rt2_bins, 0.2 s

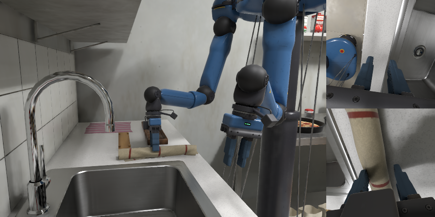R 486 27 35, 0 22 -97, -3 -97 -22, 52. L 335 428 121, 18 2 -98, 98 -3 18, 30. Base. Camera 647 1001 370, -20 -97 -17, -98 20 0

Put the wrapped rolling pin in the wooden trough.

0 128 131 124 132 127 128 187 128 128 128 128 128 128 174 128 128 128
